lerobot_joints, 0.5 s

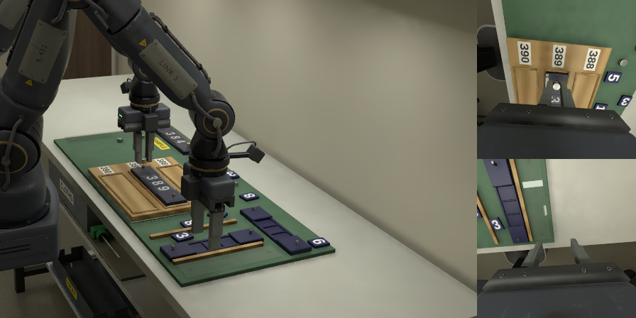R joints 18 15 -12 114 -21 43 -15, 350 -396 105, 0 0 -100, 0 -100 0, 56. L joints -46 47 -35 107 10 39 101, 424 76 68, -1 0 -100, 100 1 -1, 15. Torso joints 469. Base. Camera -213 -1474 726, 46 81 -36, 88 -48 6
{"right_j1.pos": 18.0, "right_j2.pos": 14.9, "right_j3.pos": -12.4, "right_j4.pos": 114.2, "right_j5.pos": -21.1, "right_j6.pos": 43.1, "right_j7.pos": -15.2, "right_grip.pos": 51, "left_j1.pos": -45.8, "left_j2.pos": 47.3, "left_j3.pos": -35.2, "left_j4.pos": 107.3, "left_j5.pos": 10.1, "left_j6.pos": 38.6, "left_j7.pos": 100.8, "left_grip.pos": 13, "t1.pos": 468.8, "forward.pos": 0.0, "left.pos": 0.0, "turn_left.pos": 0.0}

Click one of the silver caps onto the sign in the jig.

{"right_j1.pos": 18.0, "right_j2.pos": 14.9, "right_j3.pos": -12.4, "right_j4.pos": 114.1, "right_j5.pos": -21.1, "right_j6.pos": 43.1, "right_j7.pos": -15.2, "right_grip.pos": 51, "left_j1.pos": -44.5, "left_j2.pos": 49.1, "left_j3.pos": -34.1, "left_j4.pos": 107.7, "left_j5.pos": 10.8, "left_j6.pos": 36.1, "left_j7.pos": 100.2, "left_grip.pos": 0, "t1.pos": 468.9, "forward.pos": 0.0, "left.pos": 0.0, "turn_left.pos": 0.0}
